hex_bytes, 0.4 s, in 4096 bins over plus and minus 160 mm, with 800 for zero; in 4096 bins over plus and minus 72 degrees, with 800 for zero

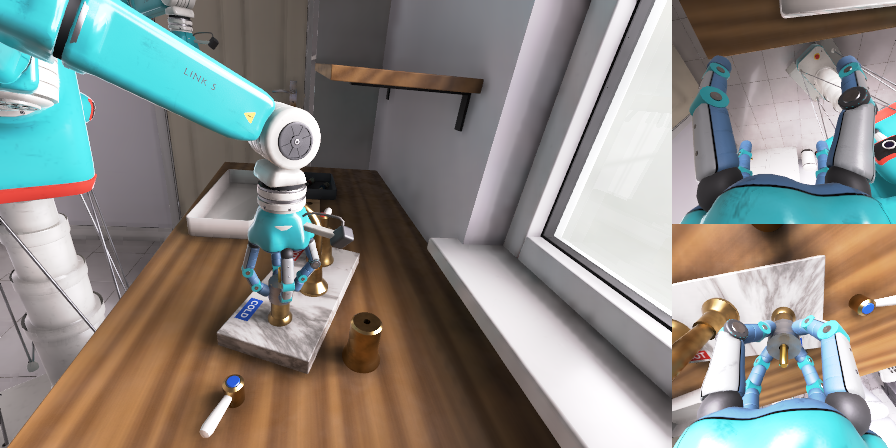R -54 290 379, 1 100 -1, -95 0 -33, 28, tips 0 -21 122, 20 0 122, 0 21 123, -21 0 122. L -425 81 1017, 0 100 0, 67 0 -74, 126, tips 0 73 123, 73 0 123, 0 -73 123, -73 0 123. Base. Camera 379, 4 44 90, 100 -9 0

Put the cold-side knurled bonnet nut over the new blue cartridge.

7F67FE8308017FF9B3E4B800800800800800800800800800800800800800800800800800800000800800800800800800800800800800800800800800800
